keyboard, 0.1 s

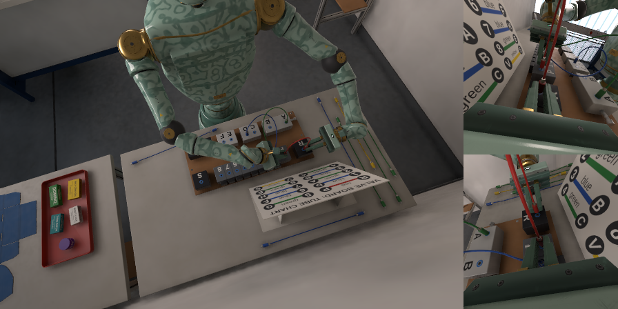R 159 904 311, 77 59 24, 29 2 -96, 12. L 266 911 344, -93 25 -27, -28 -1 96, 12. Base. Camera 1801, -7 94 33, 100 7 0

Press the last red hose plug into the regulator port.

R> f3 x12 L> x12
